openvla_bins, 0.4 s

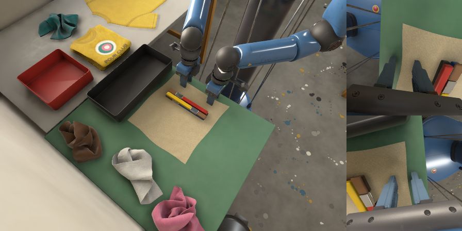R 56 -148 860, -3 49 87, 62 -68 40, 30. L 164 -71 821, -3 48 88, -61 68 -39, 35. Base. Camera 1503, 1 -47 -88

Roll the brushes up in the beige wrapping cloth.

126 130 127 128 129 128 60 126 130 127 129 128 128 68 128 128 128
